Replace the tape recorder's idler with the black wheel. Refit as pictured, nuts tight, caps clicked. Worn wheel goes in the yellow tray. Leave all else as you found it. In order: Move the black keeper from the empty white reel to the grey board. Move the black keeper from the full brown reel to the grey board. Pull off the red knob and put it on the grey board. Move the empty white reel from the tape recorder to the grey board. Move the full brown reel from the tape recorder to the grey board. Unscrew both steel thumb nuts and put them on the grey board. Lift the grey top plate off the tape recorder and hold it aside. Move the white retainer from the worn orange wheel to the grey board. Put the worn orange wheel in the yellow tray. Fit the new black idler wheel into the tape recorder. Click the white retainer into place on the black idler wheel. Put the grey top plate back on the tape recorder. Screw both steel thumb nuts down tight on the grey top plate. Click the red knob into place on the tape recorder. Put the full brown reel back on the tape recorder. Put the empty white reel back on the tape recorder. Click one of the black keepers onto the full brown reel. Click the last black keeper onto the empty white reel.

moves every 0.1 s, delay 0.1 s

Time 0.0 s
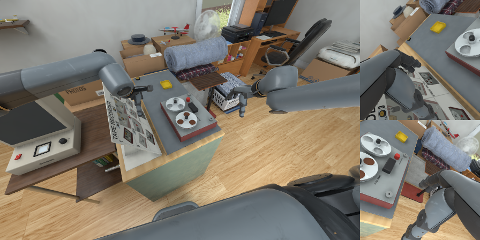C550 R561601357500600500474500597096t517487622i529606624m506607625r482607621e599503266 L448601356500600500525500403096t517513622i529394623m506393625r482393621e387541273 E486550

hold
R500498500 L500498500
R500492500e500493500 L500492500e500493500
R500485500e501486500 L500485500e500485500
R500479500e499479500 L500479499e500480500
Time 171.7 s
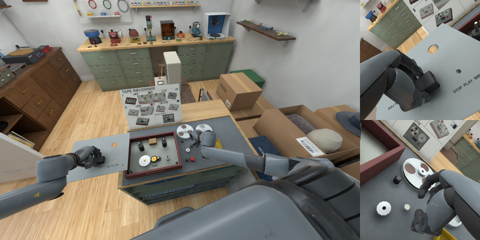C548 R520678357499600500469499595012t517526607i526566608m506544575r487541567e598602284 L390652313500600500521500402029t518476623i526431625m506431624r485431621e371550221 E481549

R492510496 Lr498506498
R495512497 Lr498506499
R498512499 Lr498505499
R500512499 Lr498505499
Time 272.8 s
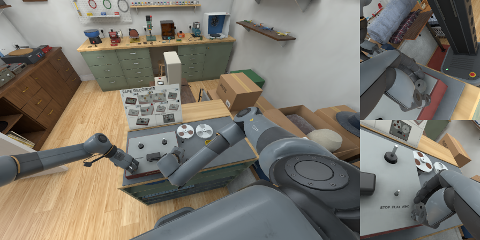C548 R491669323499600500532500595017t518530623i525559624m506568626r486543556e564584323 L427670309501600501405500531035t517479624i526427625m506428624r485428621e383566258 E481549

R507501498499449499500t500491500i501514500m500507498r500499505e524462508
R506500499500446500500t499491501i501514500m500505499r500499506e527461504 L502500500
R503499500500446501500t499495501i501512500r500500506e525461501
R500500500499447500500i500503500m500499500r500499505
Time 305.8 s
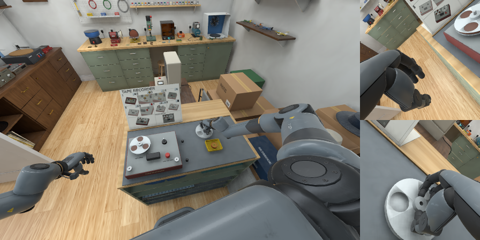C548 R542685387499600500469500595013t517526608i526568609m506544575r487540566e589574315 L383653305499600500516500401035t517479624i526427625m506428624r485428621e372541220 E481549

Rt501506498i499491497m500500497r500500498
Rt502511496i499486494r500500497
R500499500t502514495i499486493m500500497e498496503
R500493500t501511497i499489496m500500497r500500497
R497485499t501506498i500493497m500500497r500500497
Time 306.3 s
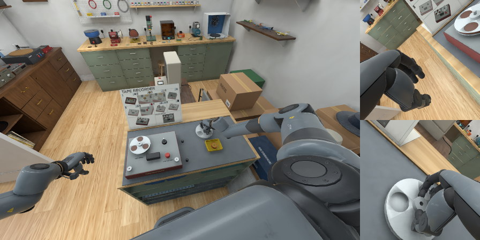C548 R542685387500600500469500595012t517527607i526565609m506544572r487540564e589573316 L383653305499600500516500401035t517479624i526427625m506428624r485428621e372541220 E481549

R486479494m500500497
R475476489m500500497r500500497
R465475484t501507498m500500497
R459475481t501508497i499491496m500500497r500501497
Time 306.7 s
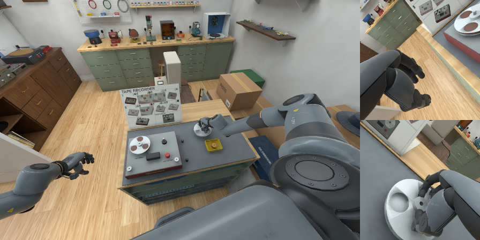C548 R534676384499600500469500595012t517527607i526565609m506544568r487540560e588563318 L383653305499600500516500401035t517479624i526427625m506428624r485428621e372541220 E481549

R456477480t501510496i499490495m500500497e489482510
R455479480t502512496i499488494m500500497r500501498e486485511
R454480480t502513495i499487493m500501498r500501499e484489511
R454481479t503514495i499485493r500501499e482492511
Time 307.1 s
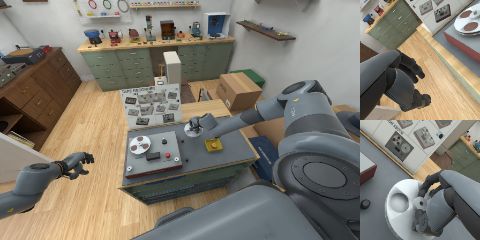C548 R515665374499600500469500595012t517527607i526565609m506544564r487541558e582557323 L383652305499600500516500401035t517479624i526427625m506428624r485428621e372541220 E481549

R454482479r500501499e477494513
R453483479t502513495i499487493r500501499
R452485479t502511496i499489494
R452487479t501510497i499490495m500500499e471502511
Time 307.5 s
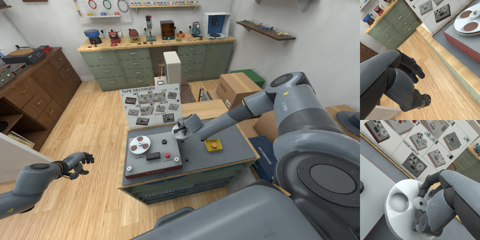C548 R494658365499600500469500595012t517527607i526565609m506545564r486543556e572556328 L383652305499600500516500401035t517479624i526427625m506428624r485428621e372541220 E481549

R453491479t502511496i499489494e466504511
R456495480t502510497i499490495e466505509
R468503485t502511496i499489494e472508506
R480508491t502512495i499488493
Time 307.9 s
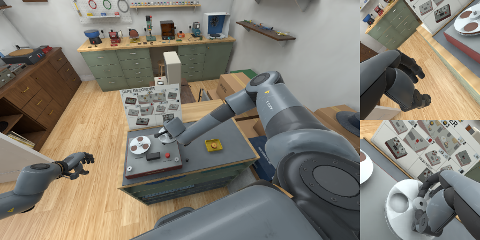C548 R475655355499600500469500595012t517527608i526565609m506545563r486543556e558558332 L383653305499600500516500401035t517479624i526427625m506428624r485428621e372542220 E481549

R491507495t502511496i499489494
R498502499t502506498i500493496
hold
hold
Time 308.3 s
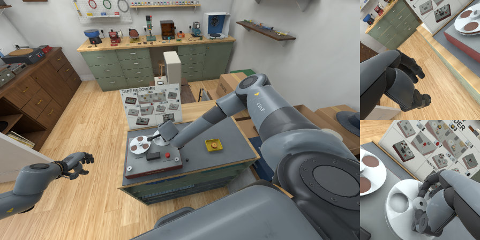C548 R471657354500600500469500595012t517527608i526565609m506545563r486543556e556560332 L383652305499600500516500401035t517479624i526427625m506428624r485428621e372541220 E481549

R500500500t501506498
R500503500
R500505500
R500505499
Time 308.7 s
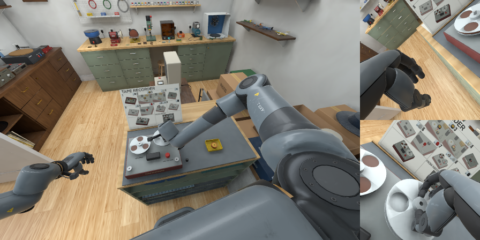C548 R471658354499600500469500595012t517527607i526565609m506545563r486543556e556561332 L383652305500600500516500401035t517479624i526427625m506428624r485428621e372541220 E481549

R501505499
R501505500
R500505500
R500505500
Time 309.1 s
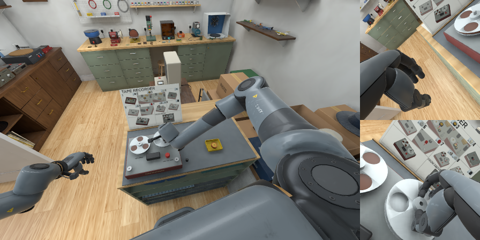C548 R471660354499600500469500595012t517527607i526565609m506545563r486543556e555563332 L383652305499600500516500401035t517479624i526427625m506428624r485428621e372541220 E481549

R500505500
R500505500
R500505500
R500505500
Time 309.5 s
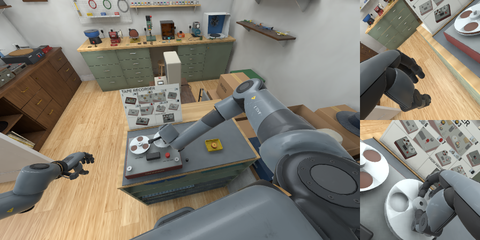C548 R471663354499600500469500595012t517527607i526565609m506545563r486543556e555564331 L383652305499600500516500401035t517479624i526427625m506428624r485428621e372541220 E481549

R500505499
R500505499
R500505500
R500505500
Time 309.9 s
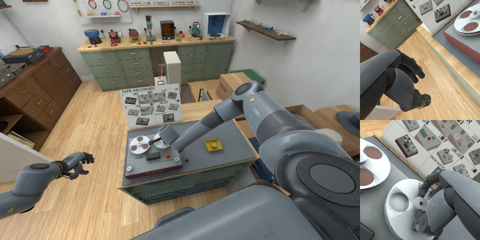C548 R471665354499600500469500595012t517527607i526565609m506545563r486543556e554566331 L383652305499600500516500401035t517479624i526427625m506428624r485428621e372541220 E481549

R501505500
R501505500
R500505500
R500505500e496501500
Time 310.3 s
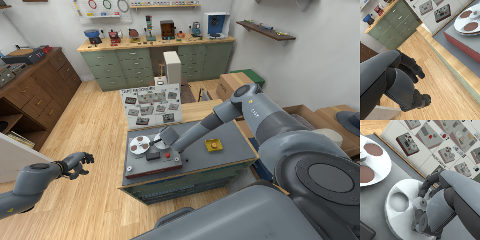C548 R471668354499600500469500595012t517527607i526565609m506545563r486543556e554568331 L383652305499600500516500401035t517479624i526427625m506428624r485428621e372541220 E481549

R500505500
Rm500500501
R500500500t501508498i499490496
Rt501509498
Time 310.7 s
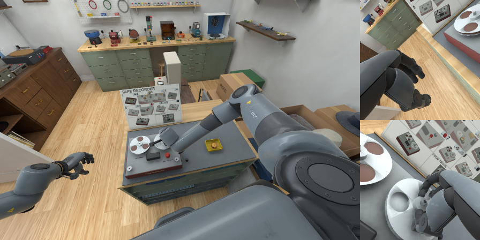C548 R471669354499600500469500595012t517527607i526566608m506545563r486543556e553568331 L383653305499600500516500401035t517479624i526427625m506428624r485428621e372541221 E481549

hold
R501500500 L500499500
hold
hold
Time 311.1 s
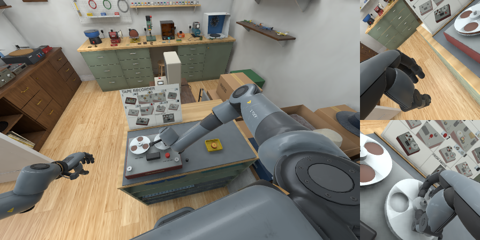C548 R471668354499600500469500595012t517527607i526565609m506545564r486543556e553568331 L383653305499600500516500401035t517479624i526427625m506428624r485428621e372541220 E481549

Rt501506498i499493497
R500500500500501500500t501503499i500497499
Rt500499500i500501500
R500498500500500500500
R500491500t500498500i500502500
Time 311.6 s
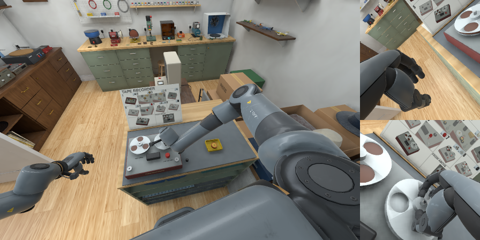C548 R471668354499600500470500595013t517526608i526566609m506545564r486543556e553568331 L383653305499600500516500401035t517479624i526427625m506428624r485428621e372541220 E481549

R502483499t500497500i500502500
R509477495t500496500i500504500
R518475489t500494500i500506500m500499505r500498504
R530481482t501496500m500498507r500497506e529483496
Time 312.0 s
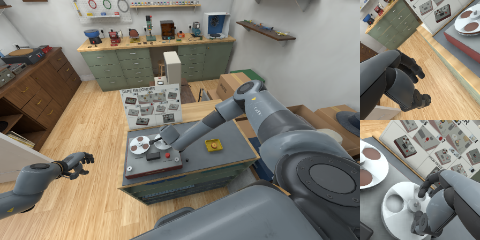C548 R474660352499600500470500595019t516522608i526569609m506545564r486543556e560562331 L383653305500600500516500401035t517479624i526427625m506428624r485428621e372541220 E481549

R540491476m500498508r500498507e535487492
R545502474m500500506r500499506e537495488
R545512474m500501504r500500505e535501486
R542520475e529506486
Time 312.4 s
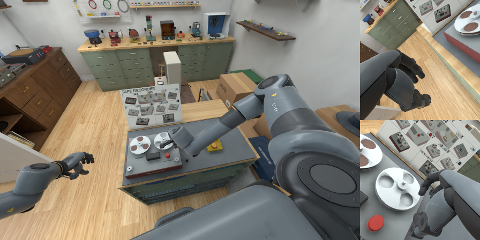C548 R491658343499600500470499595023t517519608i526573609m506543573r487540564e575559326 L383653305500600500516500401035t517479624i526427625m506428624r485428621e372541220 E481549

R538526477m500501502e524509487
R532533480m500500501e515516489
R526538484e509521491
R517535490e502520495
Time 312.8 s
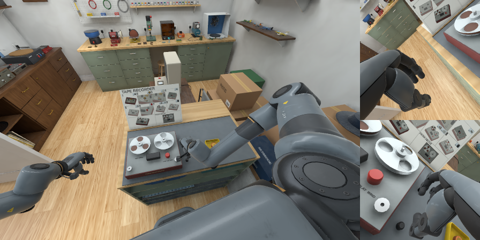C548 R507671333499600500470500595023t517519608i526573609m506544575r487540567e583566322 L383653305499600500516500401035t517479624i526427625m506428624r485428621e372541220 E481549

R508527495
R502514499
R500504500
R500500500
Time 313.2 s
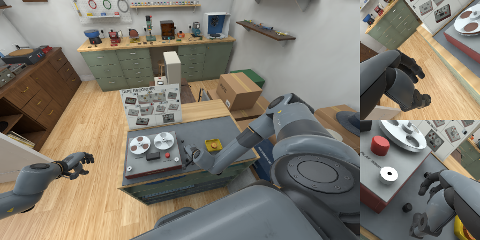C548 R510680331499600500470500595023t517519608i526573609m506544575r487540567e582570321 L383653305499600500516500401035t517479624i526427625m506428624r485428621e372541220 E481549

hold
hold
hold
R500500501
R500499501
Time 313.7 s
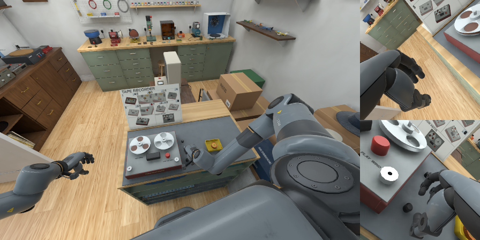C548 R510680332499600500470500595023t517519608i526573609m506544575r487540567e582570321 L383653305499600500516500401035t517479624i526427625m506428624r485428621e372541220 E481549

hold
hold
hold
R497506498t500505500i500495500
R494511496
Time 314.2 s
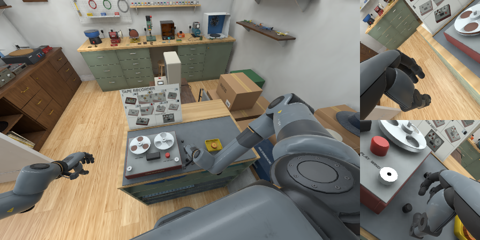C548 R510680332499600500470500595023t517519608i526573609m506544575r487540567e582571321 L383653305499600500516500401035t517479624i526427625m506428624r485428621e372541220 E481549

R495513496
R497513498t500500499i500498499
R499512499t501505498i500494497m500500498r500500498
R500510499t500501500i500499500m500500501r500500501
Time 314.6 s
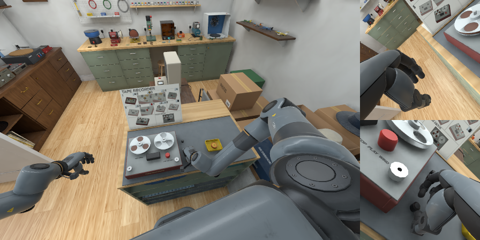C548 R509686330500600500470500595016t517523607i526568609m506544575r487540567e579576321 L383653305499600500516500401035t517479624i526427625m506428624r485428621e372541220 E481549

R500505500t500503500i500495499m500500499r500500499
Rt499498501i500503502m500500501r500500501
R500500500
hold
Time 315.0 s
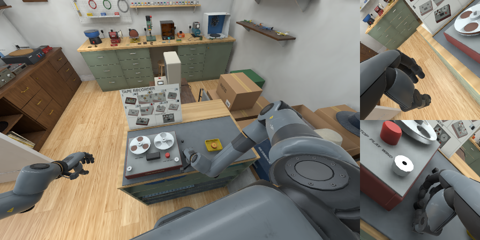C548 R508688330499600500470500595013t517526607i526566608m506544574r487540566e579577321 L383653305499600500516500401035t517479624i526427625m506428624r485428621e372541220 E481549

Rt500502500i500497500
Rt500505500i499495500
hold
Ri499495500
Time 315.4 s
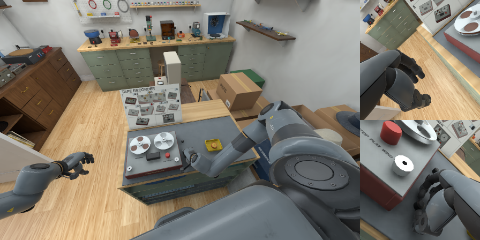C548 R509688330499600500470500595010t517527607i526564609m506544575r487540567e579577321 L383653305499600500516500401035t517479624i526427625m506428624r485428621e372541220 E481549

Rt500502500i499495500
Ri499495500
Rt500498500i500499500
Rt501504498i500495497m500500499r500500499
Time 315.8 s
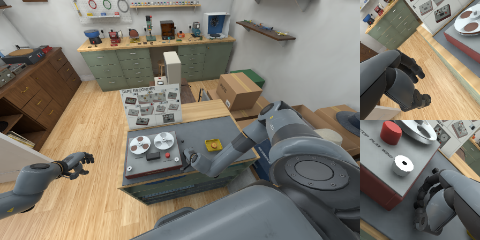C548 R509688330499600500470500595006t517529608i525559610m506544575r487540567e579577321 L383653305499600500516500401035t517479624i526427625m506428624r485428621e372541220 E481549

Rt502510496i500491494m500500497r500500497
Rt502515494i499487492
Rt502513495m500500497r500500497
Rt502514494i499486492m500500497r500500497
